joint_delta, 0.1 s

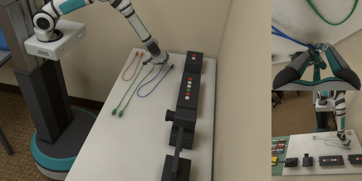R joints -23 58 90 -104 -27 56, 632 364 53, 18 56 -81, 14 80 58, 40, tips 0 28 100, 3 -4 144, 21 28 147, -12 17 146, -11 -3 148. Torso joints 757. Base. Camera 978 -991 1012, -28 70 -66, 93 37 0

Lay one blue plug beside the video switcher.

R500500499499500501499t500500500i486500491m500500499r500500500l512502494
